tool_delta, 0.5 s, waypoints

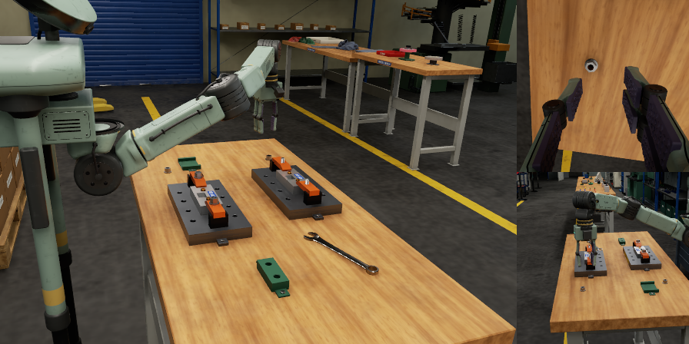R 39 414 1537, 0 100 0, -87 0 -50, 44. Base. Camera 540, 1 35 94, 100 -3 0

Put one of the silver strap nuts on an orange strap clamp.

R496490512500500434491 B500500500
